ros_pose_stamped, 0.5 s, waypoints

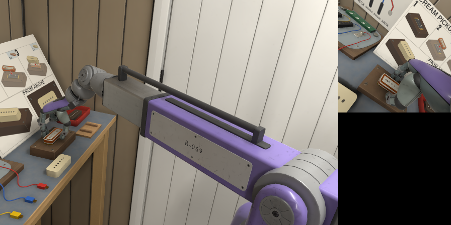R 749 -150 48, 1 2 -100, 97 25 2, 41, tips 14 19 122, 24 75 123, 6 75 123, -8 29 72, -17 30 63. Camera 98 520 570, 35 -84 -41, -89 -44 14
pose: {position: {x: 0.7490, y: -0.1497, z: 0.0476}, orientation: {x: -0.611, y: -0.792, z: -0.012, w: 0.003}}
gripper: {position: 0.0406}
thumb: {thumb_x: 0.0145, thumb_y: 0.0192, thumb_z: 0.1218}
index: {index_x: 0.0238, index_y: 0.0748, index_z: 0.1233}
middle: {middle_x: 0.0061, middle_y: 0.0748, middle_z: 0.1231}
ring: {ring_x: -0.0084, ring_y: 0.0294, ring_z: 0.0719}
little: {little_x: -0.0175, little_y: 0.0304, little_z: 0.0633}

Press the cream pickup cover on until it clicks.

pose: {position: {x: 0.7423, y: -0.1446, z: 0.0651}, orientation: {x: -0.611, y: -0.792, z: -0.012, w: 0.003}}
gripper: {position: 0.0436}
thumb: {thumb_x: 0.0146, thumb_y: 0.0171, thumb_z: 0.1218}
index: {index_x: 0.0238, index_y: 0.0787, index_z: 0.1229}
middle: {middle_x: 0.0061, middle_y: 0.0788, middle_z: 0.1231}
ring: {ring_x: -0.0083, ring_y: 0.0313, ring_z: 0.0776}
little: {little_x: -0.0177, little_y: 0.0322, little_z: 0.0711}
